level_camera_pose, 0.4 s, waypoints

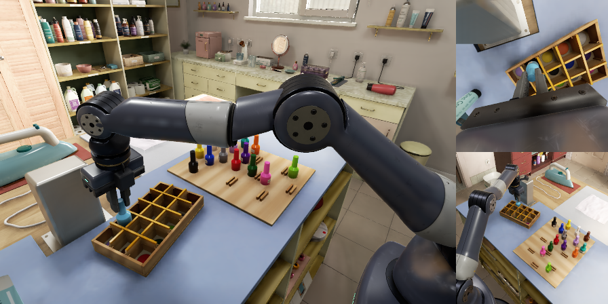R -236 394 430, -11 99 8, 61 0 79, 15. Base. Camera 492, 1 51 86, 100 -2 0
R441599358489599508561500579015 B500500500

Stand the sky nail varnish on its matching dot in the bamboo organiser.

R441604357489599508561500579030 B500500501
